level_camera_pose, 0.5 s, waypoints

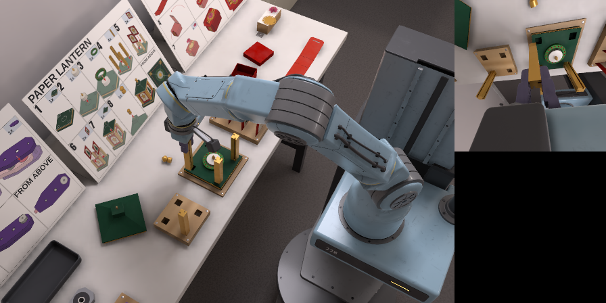R -102 993 695, 0 100 0, 44 0 90, 15. Camera 1989, 0 82 57, 100 0 0
R475748424500600500544500590015

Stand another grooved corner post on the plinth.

R476752427500600500550500587008
